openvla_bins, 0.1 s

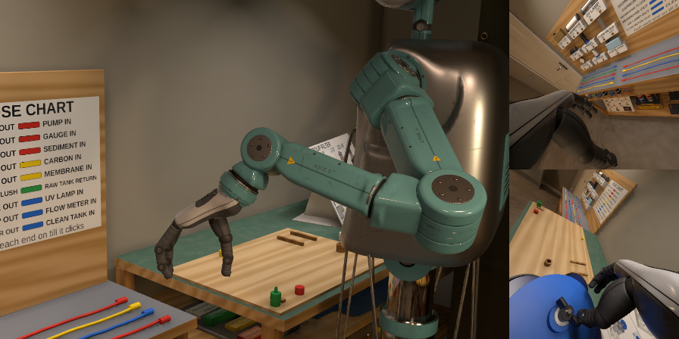R 372 4 2125, -4 98 21, -98 0 -18, 44, tips 18 19 124, 24 79 125, 7 78 126. L -92 159 1062, -3 98 20, 100 2 8, 77, tips 15 -1 124, 24 -93 126, 7 -93 126. Base. Camera 658, 3 -98 -21

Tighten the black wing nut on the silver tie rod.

134 130 123 128 128 128 122 128 128 128 128 128 128 128 128 128 128 128 128 128 128 128 204 128 128 128 128 128 128 128 128 128 128 128 128
